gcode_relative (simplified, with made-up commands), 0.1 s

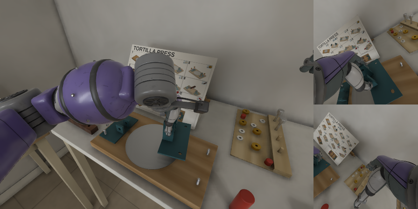R 444 -194 345, 0 0 -100, 100 0 0, 96, tips 15 -12 123, 21 106 124, 4 106 125, -13 107 122. L 485 58 144, 0 0 -100, -100 5 0, 40, tips 15 -19 124, 24 -74 126, 7 -74 125, -10 -43 56. Base. Camera 178 22 446, 78 20 -59, 25 -97 0

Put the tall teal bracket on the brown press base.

T2 G91 G1 X-7.3 Y-19.3 Z-6.0 A0.2 B0.5 C-3.1 S25.0
